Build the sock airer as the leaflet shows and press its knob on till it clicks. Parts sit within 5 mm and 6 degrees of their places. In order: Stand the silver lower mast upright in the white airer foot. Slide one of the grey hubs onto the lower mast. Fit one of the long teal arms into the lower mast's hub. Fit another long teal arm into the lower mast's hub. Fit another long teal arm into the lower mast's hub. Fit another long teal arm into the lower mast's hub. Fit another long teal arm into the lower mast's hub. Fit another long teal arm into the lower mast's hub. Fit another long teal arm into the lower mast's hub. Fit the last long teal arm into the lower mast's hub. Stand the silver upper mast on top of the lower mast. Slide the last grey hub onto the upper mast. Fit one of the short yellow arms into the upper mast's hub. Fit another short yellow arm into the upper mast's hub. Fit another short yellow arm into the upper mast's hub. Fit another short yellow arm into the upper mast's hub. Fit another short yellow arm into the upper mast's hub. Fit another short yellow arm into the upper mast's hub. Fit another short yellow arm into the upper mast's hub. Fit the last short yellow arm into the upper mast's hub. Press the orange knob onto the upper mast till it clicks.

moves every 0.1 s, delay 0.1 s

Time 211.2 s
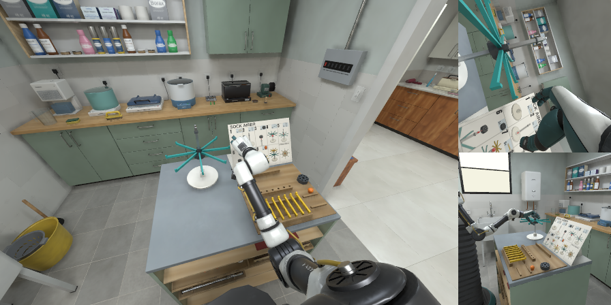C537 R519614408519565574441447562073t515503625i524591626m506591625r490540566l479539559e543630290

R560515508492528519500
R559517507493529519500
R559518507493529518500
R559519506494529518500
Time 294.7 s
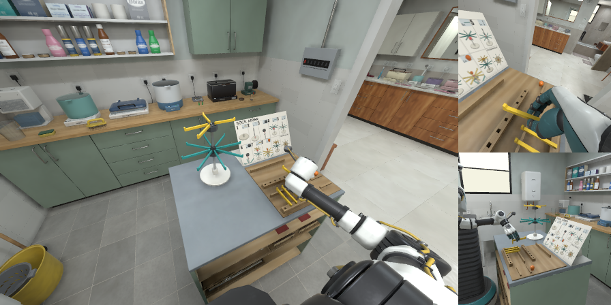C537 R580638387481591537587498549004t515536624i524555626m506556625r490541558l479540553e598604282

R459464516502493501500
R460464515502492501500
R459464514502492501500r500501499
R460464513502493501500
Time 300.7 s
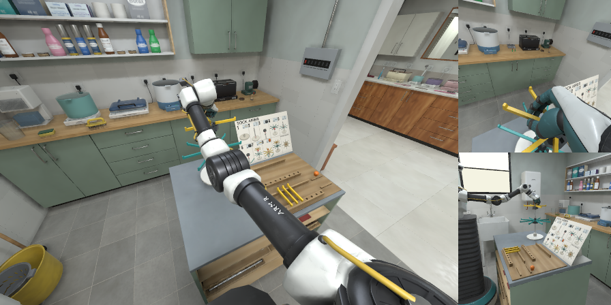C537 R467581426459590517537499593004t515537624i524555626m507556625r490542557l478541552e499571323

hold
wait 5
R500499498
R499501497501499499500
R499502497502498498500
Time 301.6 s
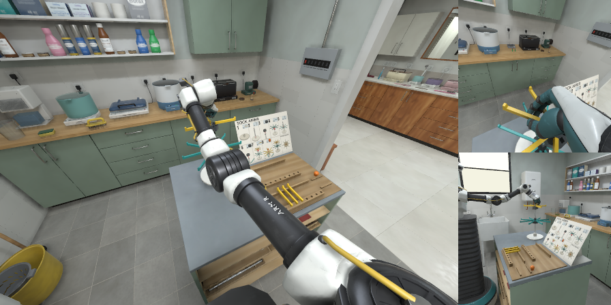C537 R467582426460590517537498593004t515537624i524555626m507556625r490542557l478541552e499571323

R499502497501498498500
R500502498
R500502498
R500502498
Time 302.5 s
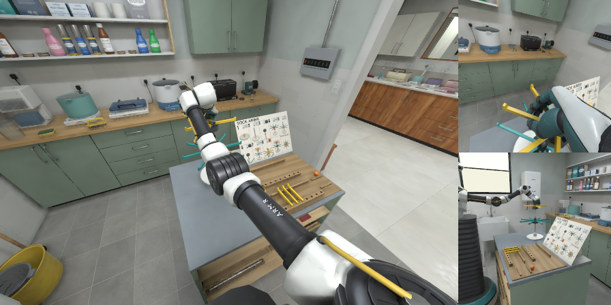C537 R467584425461590517535497594004t515537624i524555626m507556625r490542557l478541552e499573322

Rt500498500i500502500m500502500
Rt500497500i500504500m500504500
Rt500495500i500507500m500506500r500499501l500499501
R500497498t500496500i500506500r500500503l501498503
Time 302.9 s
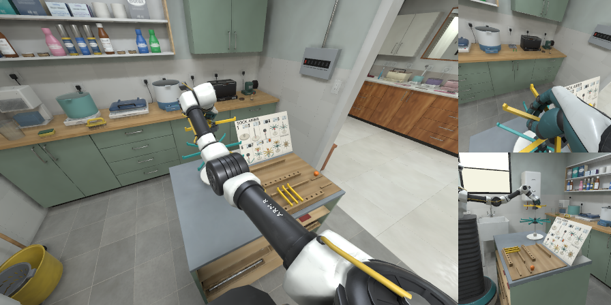C537 R467584425461590517535497594008t515535624i524557626m507558625r490542557l478541552e499573322

R500492498t500498500i500503500r500499503l501497503
R501484498r500499507l500499505
R506478495499502499500i499500500m499500500l500500504
R513475491498504498500
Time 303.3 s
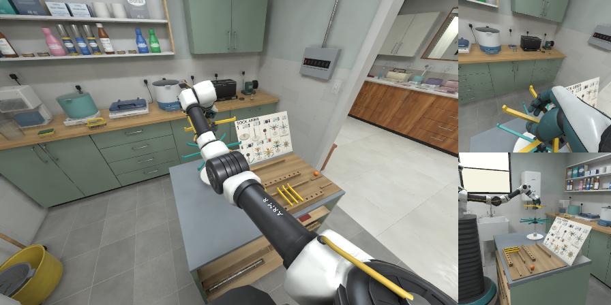C537 R467580425461591517535497594017t515531625i524563626m507563626r490540562l478539556e499570323

R526477487497506496500r500500502l501500502
R539482483495507494500
R547493482494508493500r500500501l500500501
R548504483493509493500
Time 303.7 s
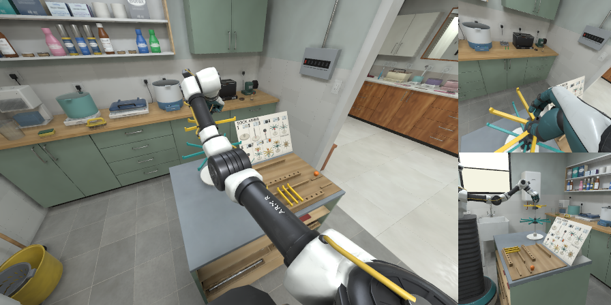C537 R480572420468594516544500590017t515531625i523563626m506563626r490540565l479539559e502572324

R548515484493509493500
R546521485493508493500
R543527486493507493500
R541529486493507494500
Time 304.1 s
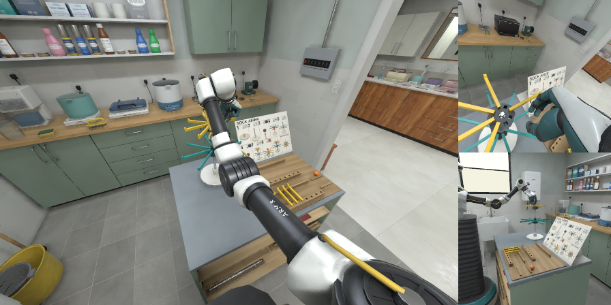C537 R500580413479597510555504584017t515531625i523563626m506563626r490540566l478539559e509582325

R541531486493507494500
R541531487493507494500
R540531487493507494500
R538531487494507494500
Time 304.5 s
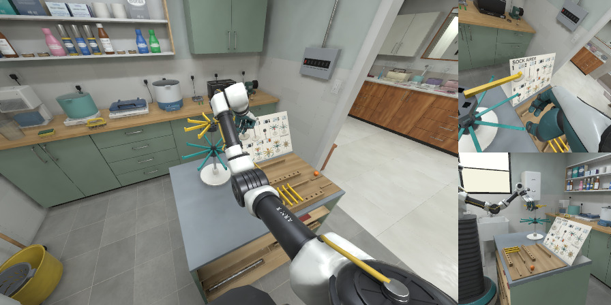C537 R516592408487599503562506578017t515531625i523563626m506563626r490540566l478539559e516590324

R538532486494507494500
R538532485494507494500
R539532485494507494500
R538531485494506493500
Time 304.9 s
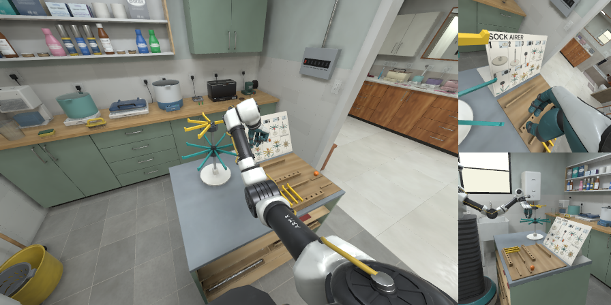C537 R536609402496600493572508569017t515531625i523563626m506563626r490540566l478539559e529603320

R538531484494506493500
R538531483494507494500
R538530483494507494500
R537530482494506494500
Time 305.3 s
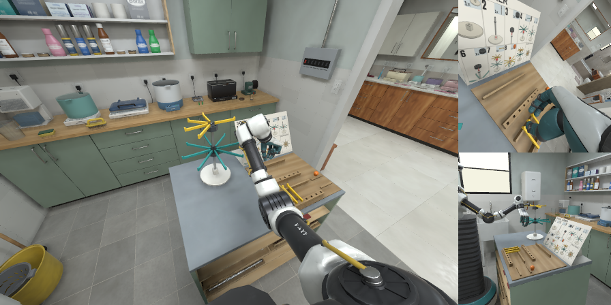C537 R552623395504599484579507561017t515531625i523563626m506563626r490540566l478539559e540610315

R538531481494507494500
R537530481494507494500
R537530479494507494500
R537530478494507494500
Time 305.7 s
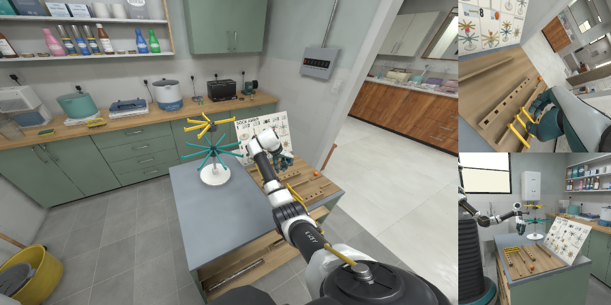C537 R567635388509597476584505553017t515531625i523563626m506563626r490540566l478539559e548614311

R535530479495507494500
R532531479495506494500
R526529481495505495500
R520527484496505496500
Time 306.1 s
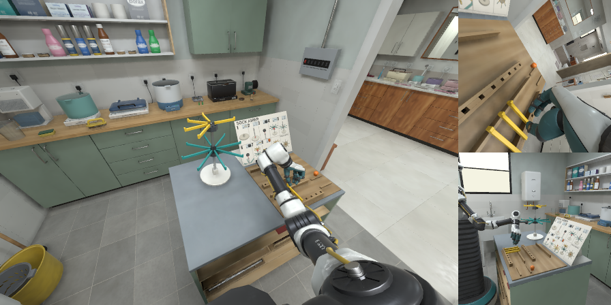C537 R583651378515593466590502544017t515531625i523563626m506563626r490540566l478539559e558618303

R511522490
R503519495
R499513498500500499500
R499507499
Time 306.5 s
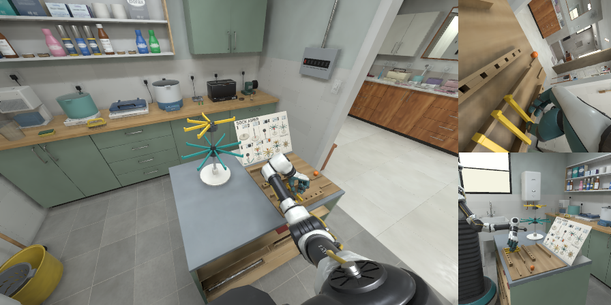C537 R588660375516591463591501540017t515531625i523563626m506563626r490540566l478539559e559619301

hold
R499499499
hold
hold
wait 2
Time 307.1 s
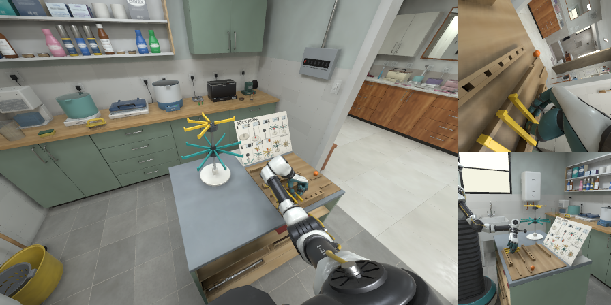C537 R588662375517591462591500540017t515531625i523563626m506563626r490540566l478539559e558620301

hold
R499498500
hold
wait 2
R499500498t500506500i500494500m500494500
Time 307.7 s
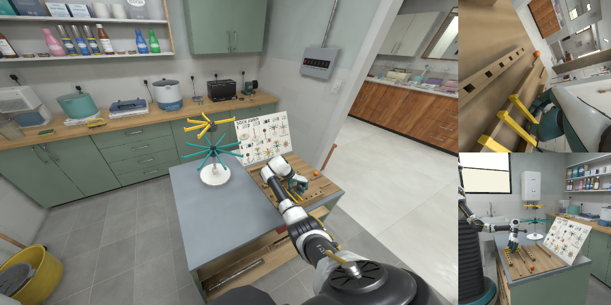C537 R588662375517591462591500540017t515531625i523563626m506563626r490540566l478539559e558620302

R499502498501501500500
Ri500493500m500494500
Rt500505500i500493500m500494500
Rt500501499i500498499m500498499
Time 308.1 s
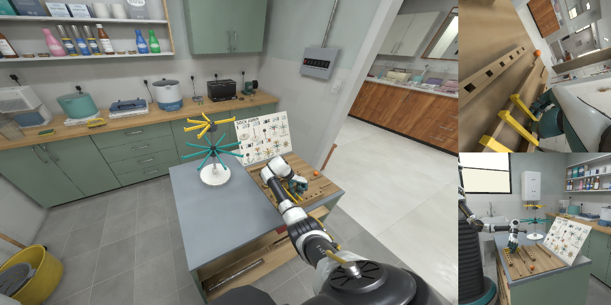C537 R588663375516591463592500540006t515536625i524557626m506557626r490540566l478539559e557620302

Rt500506498i499497498m500497498r500500499
Rt501510496i499497498m500497497r500500497l501500497
R500498499t501510497
R500494499r500500497
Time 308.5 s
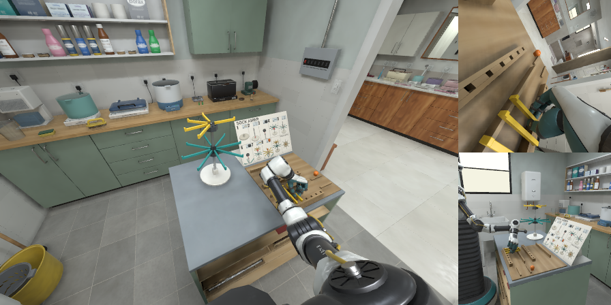C537 R588663375516591463592500540004t515537624i524556626m506556625r490540563l479539557e557620302

R499488499t501508498m500496499r500500497l501500498
R499482499l500500498
R499478499500499500500i499495498r500500497l500500498
R498476501499496501500m499495498r500500497l500500498
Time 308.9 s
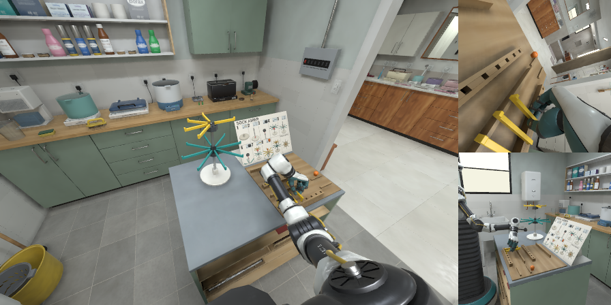C537 R587657375516592463592500540004t515537624i524556626m507556626r490540560l479539555e559619302

R496476504499492501500
R491476509499485501500r499501498l500501498
R484476514498477501500
R477473520498471501500
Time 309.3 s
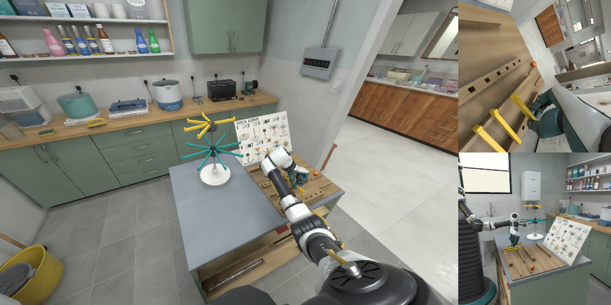C537 R584647379523591465581502559004t515537624i524556625m506556626r490541558l479540552e560618302

R472471523499467501500m500496498r500501499l500501499
R469470524499466502500
R468470525499466502500
R467471525500466501500
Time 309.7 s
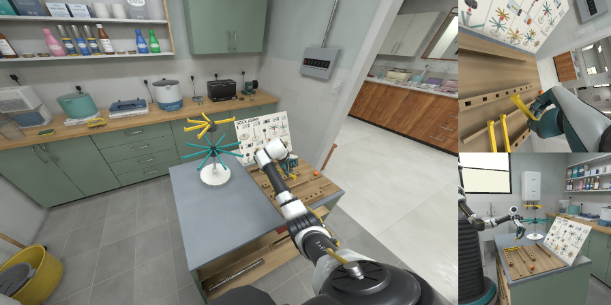C537 R572635391535591478543505590004t515537624i524556625m506556626r490542557l478541551e556617305

R465471525500465501500
R464472524500466501500
R464472523500466500500
R464472521501466500500
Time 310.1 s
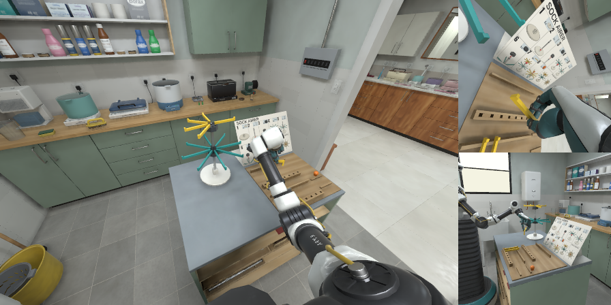C537 R558624403541591497493506600004t515537624i524556625m506556626r490542557l478541551e551614310

R464471521501465500500
R463472519501466500500
R463472518501466500500
R462472516502465500500
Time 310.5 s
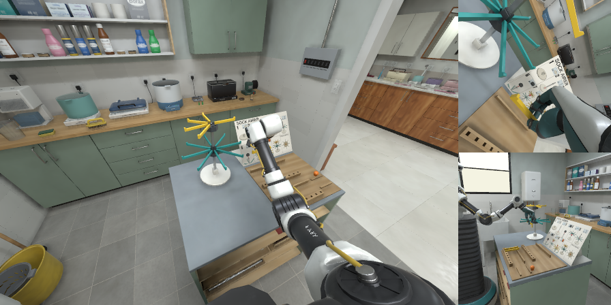C537 R544614412539591516451506587004t515537624i524556625m506556626r490542557l478541551e547609315

R462471513503465500500
R463470509502466501500
R463468505501466501500
R462466499501466500500
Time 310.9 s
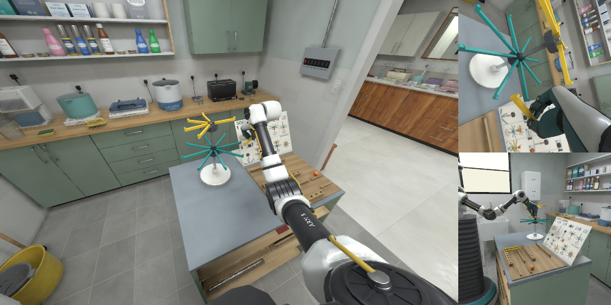C537 R527602418526590536415504552004t515537624i524556625m506556626r490542557l478541551e541599322

R460463493500466500500
R458459486498467501500
R458458481497469501500
R459463480497473501500
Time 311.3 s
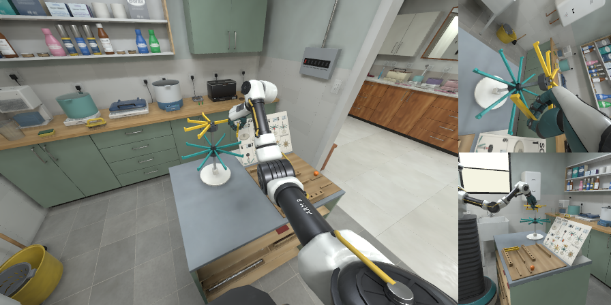C537 R509586415505590543400504505004t515537624i524556625m506556626r490542557l478541551e534584329

R460468483497477502500
R463477486497480502500
R467484489498483502500
R473493491499486502500
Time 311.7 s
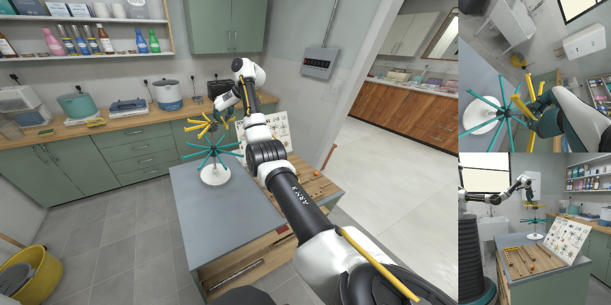C537 R491574409488592538405501468004t515537624i524556625m506556626r490542557l478541551e523565332

R481498493499489502500
R490502496500493501500
R497503498
R500502498500500500500
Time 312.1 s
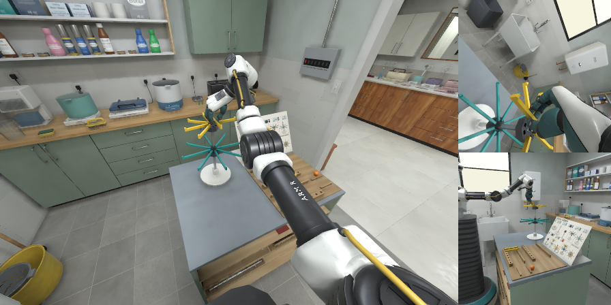C537 R485575408483592535409499458004t515537624i524556625m506556626r490542557l478541551e521561332

hold
hold
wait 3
R500499497
R500499496
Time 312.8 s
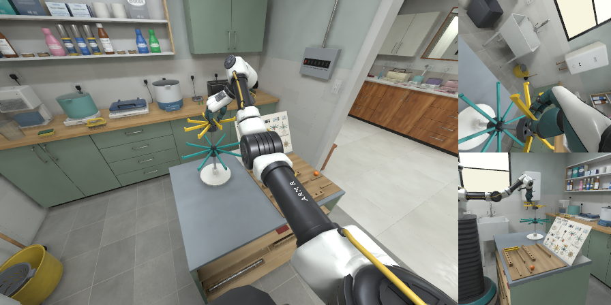C537 R485576408483592535409499458004t515537624i524556625m506556626r490542557l478541551e521562332

hold
hold
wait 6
R500499498501500500500
R501501497503499500500
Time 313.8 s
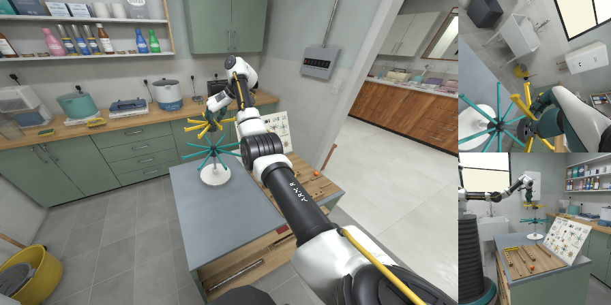C537 R485576407483592535409499458004t515537624i524556625m506556626r490542557l478541551e521562332

R501503496503499500500
R500502496
R499502497
R499503498
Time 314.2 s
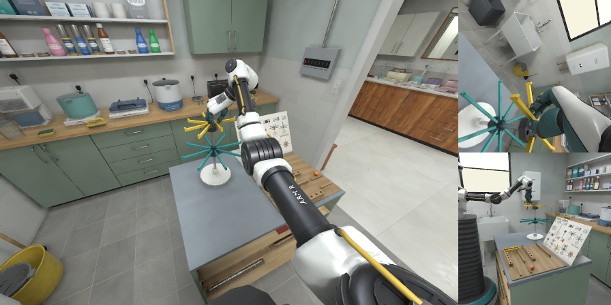C537 R486577407482591538409500457004t515537624i524556625m506556626r490542557l478541551e521566332

R499504498
R500504498
R500504498
R500503498
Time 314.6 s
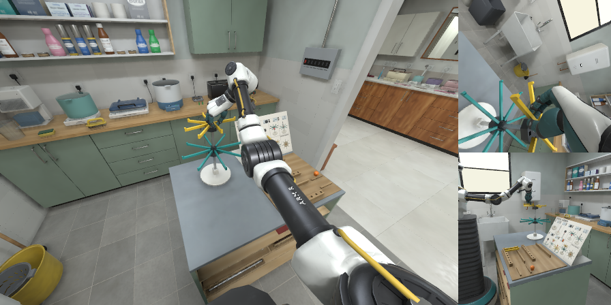C537 R486580407482591538409500457004t515537624i524556625m506556626r490542557l478541551e522568331

R499503498i499497499r500501500l500501500
R499504498
R499504498
R500504498
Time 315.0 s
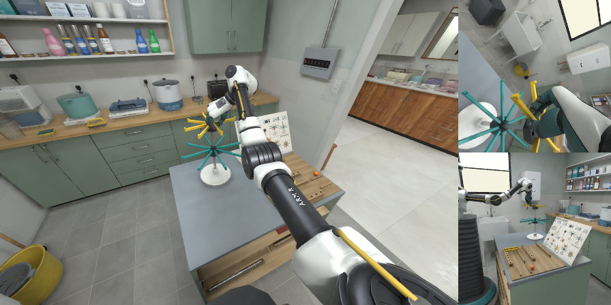C537 R486582407482591538409500458004t515537624i523556626m506556626r490542557l478542551e522570331

R500497498
hold
hold
hold
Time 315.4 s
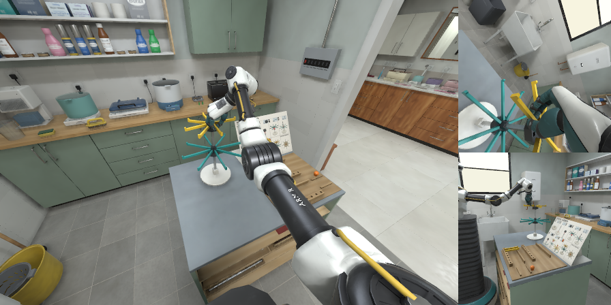C537 R486582407482591538409500458004t515537624i523556626m506556626r490543557l478542551e522570331

hold
hold
hold
hold
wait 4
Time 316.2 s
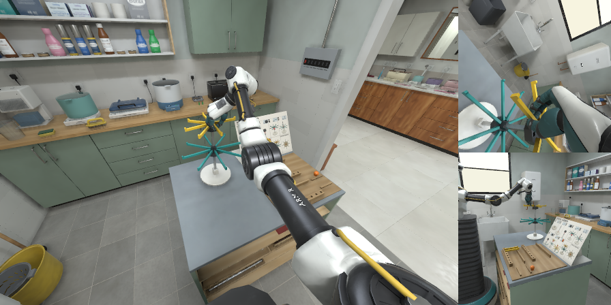C537 R486582407482591538409500457004t515537624i523556626m506556626r490543557l478542551e522570331

R500498498500499499500
R500499498500497498500
R499501498500497498500
R499502498
hold
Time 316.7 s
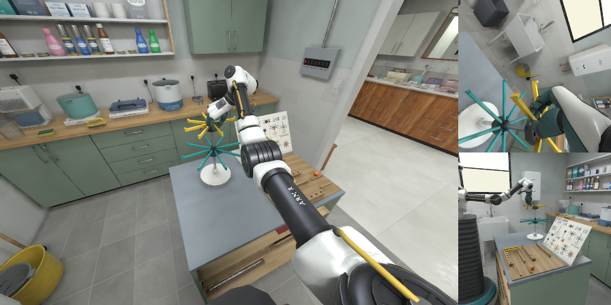C537 R486583407483591537411502455004t515537624i523556626m506556626r490543557l478542551e521568331

R500499498
hold
hold
R499499498t501505499i500498500m500498499
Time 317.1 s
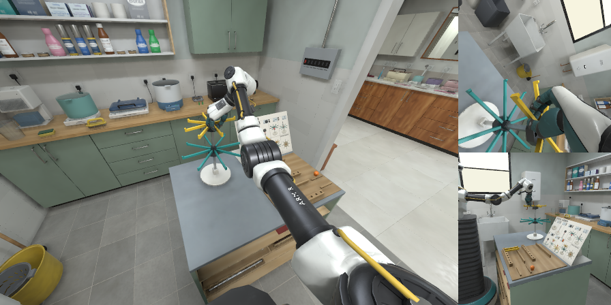C537 R486584407483591537411502455004t515537624i523556626m506556626r490543557l478542551e521568331

R499500498t500501500i500499500m500499500
Rt500498500i500502500m500502500
R500499498t500496500i500504500m500504500
Rt500495499i500506499m500507499r500499502l500499501
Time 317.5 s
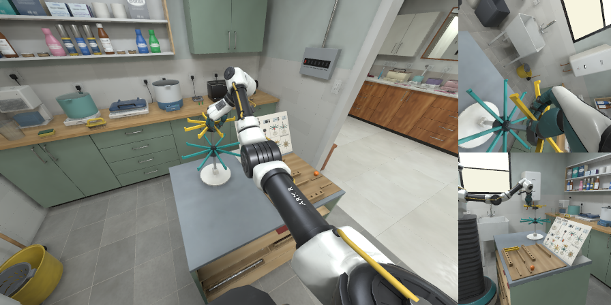C537 R486584407483591537411502455007t515535625i523557626m506557626r490543557l478542551e521569331

R500498498m500505500r500500503l500498504
R499491497t500498500r500499504l501498505
R501484497i500501500l500500503
R508478498501500501500r500500502l500500503
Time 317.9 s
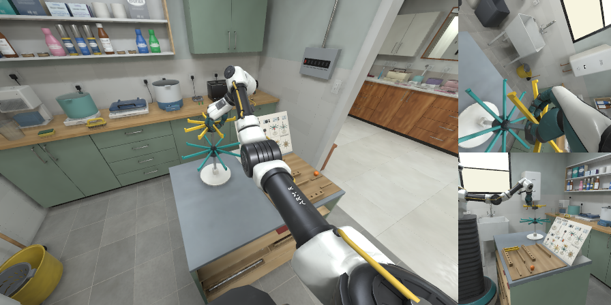C537 R486581407483591537411502455017t515531624i524563625m506563626r490541561l478540556e521567331

R518478499502501503500r500500502l500500502
R533488499502502505500
R544504498502502505500r500500502l501500501
R547520496501501504500r500500502l501500501
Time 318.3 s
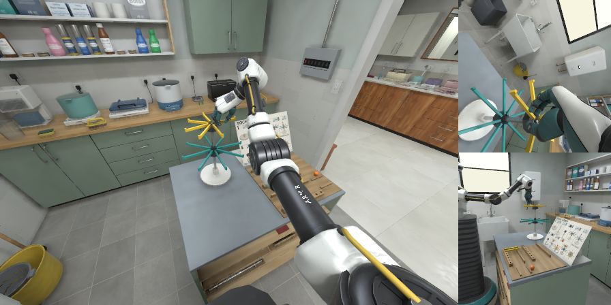C537 R497576408479589540410499456017t515531625i524563625m506563626r490541563l478540558e528567333

R543529493500500503500
R539535490499499502500
R537536487r500499501l500499501
R537538484499499500500
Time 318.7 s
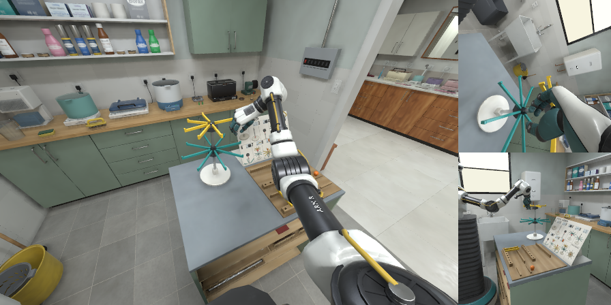C537 R516592404476588540410495456017t515531625i523563625m506563626r490541565l479540559e549585328

R536537483r500499501
R536537482
R536537481499500500500
R535537480498499499500
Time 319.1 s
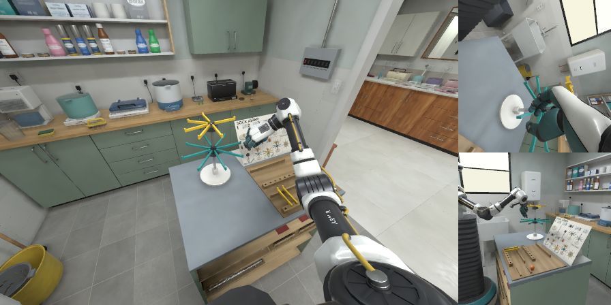C537 R532609397476589539410495456017t515531625i523563625m506563626r490540566l478539560e568594318

R534535479
R534536478499500499500
R534535477499501499500
R534535476
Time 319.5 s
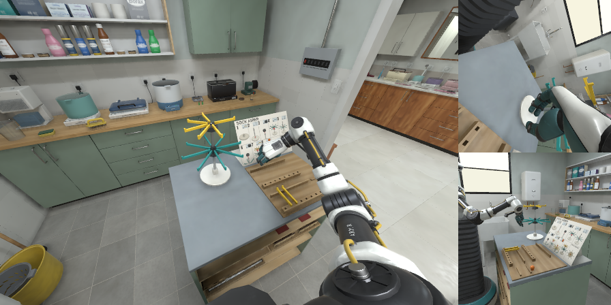C537 R547625388477590537410496456017t515531625i523563625m506563626r490540566l478539560e584596307

R534536475499500499500
R533535474499500498500
R532535474499501498500
R531535474499502498500
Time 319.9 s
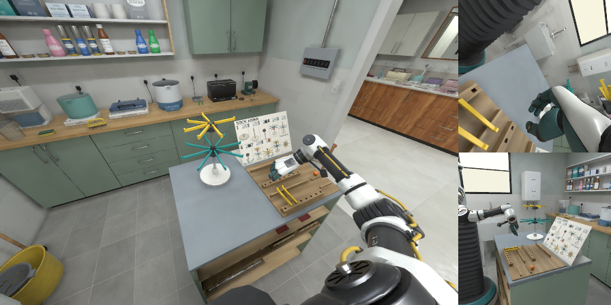C537 R559639379479591536410497456017t515531625i523563625m506563626r490540566l478539560e595593298

R528534474499502498500
R524531476500502498500
R518528480501502498500
R509524488
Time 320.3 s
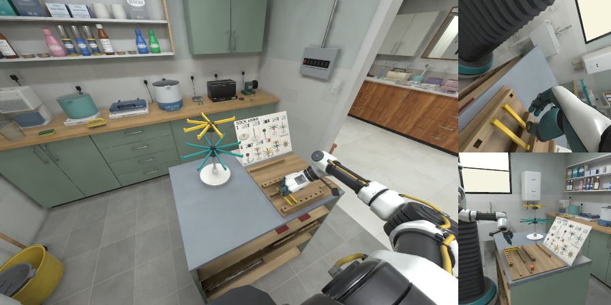C537 R571654369483591537409499459017t515531625i523563625m506563626r490540566l478539560e605586289

R502521494
R499514498
R499507500
R499502500
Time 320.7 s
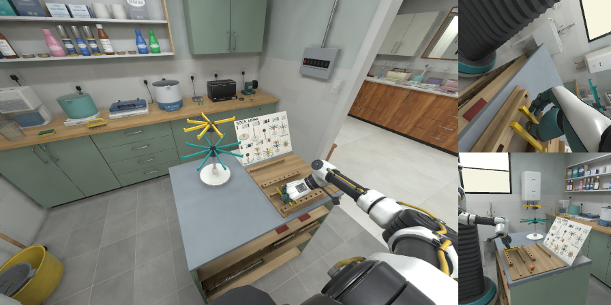C537 R573662367483591537408500460017t515531625i523563625m506563626r490540566l478539560e604590287

hold
hold
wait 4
R499498500
hold
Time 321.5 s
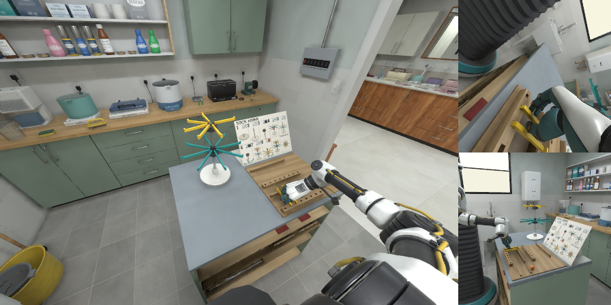C537 R573663367484591537408500460017t515531625i523563625m506563626r490540566l478539560e603591287

hold
R499498500
hold
Rt500505500i500496500m500494500
R498500498
